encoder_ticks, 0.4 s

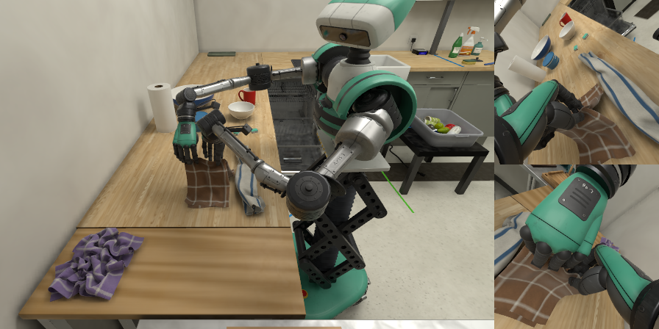R joints 84 5 -82 50 108 -67 -54, 544 92 1041, 0 -1 -100, -5 100 0, 0, tips 16 35 124, 26 48 125, 4 48 125, -13 47 122, -28 49 109. L joints 56 44 -51 103 88 -75 -42, 457 90 1044, 8 0 -100, -5 100 0, 0, tips 15 -35 125, 23 -50 126, 5 -49 127, -13 -48 123, -27 -49 109. Torso joints 353. Base. Camera 337 856 1557, 2 -82 -57, -100 -2 -1
3000,2110,1117,2622,3280,1283,1430,0,16,35,124,26,48,125,4,48,125,-13,47,122,-28,49,109,2681,2547,1470,3217,3047,1193,1571,0,15,-35,125,23,-50,126,5,-49,127,-13,-48,123,-27,-49,109,353,0,0,2048

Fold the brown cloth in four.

3008,2110,1122,2621,3281,1274,1433,0,18,59,115,19,35,120,5,42,122,-13,47,122,-28,50,109,2689,2544,1474,3215,3054,1183,1574,0,18,-62,114,20,-38,120,5,-40,122,-12,-48,122,-27,-49,109,353,0,0,2048
